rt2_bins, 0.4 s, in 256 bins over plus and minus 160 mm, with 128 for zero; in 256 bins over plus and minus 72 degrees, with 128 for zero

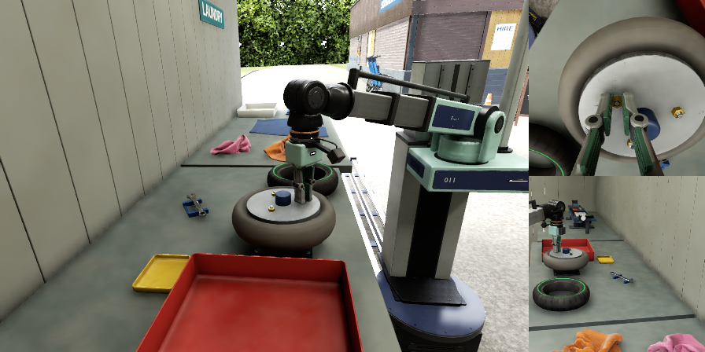R 479 -544 127, 0 0 -100, 73 -69 0, 12. Base. Camera 1134 -547 429, -93 -12 -36, -12 99 -3

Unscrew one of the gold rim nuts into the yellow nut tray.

0 128 128 132 128 128 133 254 128 128 128
